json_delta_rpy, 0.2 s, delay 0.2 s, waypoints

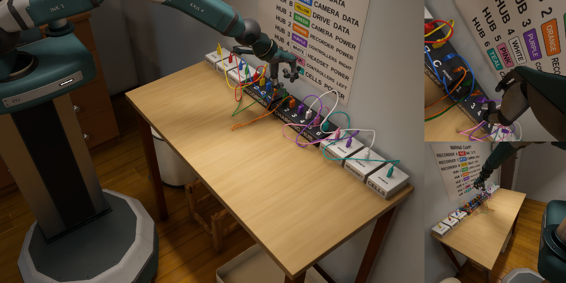R 383 691 134, 36 1 -93, -2 100 0, 14, tips 17 25 106, 17 68 108, 5 41 66. Base. Camera 1149 -60 897, -62 38 -68, 56 83 -5

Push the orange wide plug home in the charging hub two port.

{"arm": {"position": {"x": 0.6, "y": 3.1, "z": -6.1}, "thumb": {"thumb_x": 0.0, "thumb_y": -0.3, "thumb_z": 0.1}, "index": {"index_x": 0.5, "index_y": 0.4, "index_z": -0.2}, "middle": {"middle_x": 0.3, "middle_y": -0.9, "middle_z": -1.4}}, "base": {"forward": 0.2, "left": 0.0, "turn_left": 0.0}}
